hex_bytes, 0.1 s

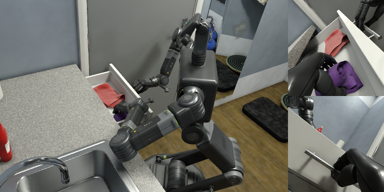R 41 1127 1381, -70 58 -43, -49 -82 -30, 0, tips 15 38 123, 20 46 123, 4 44 121, -12 46 121, -28 53 110. L -8 1135 1186, -10 99 12, 65 16 -75, 67, tips 15 -6 124, 21 -88 126, 4 -87 125, -13 -87 122, -28 -90 109. Base. Camera 1920, 6 64 77, 100 -9 0

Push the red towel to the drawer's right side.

800800800800800800FFF8008008008008008008008008008008008008008008008017E57888008008004F1800800800800800800800800800800800800800800800800800800
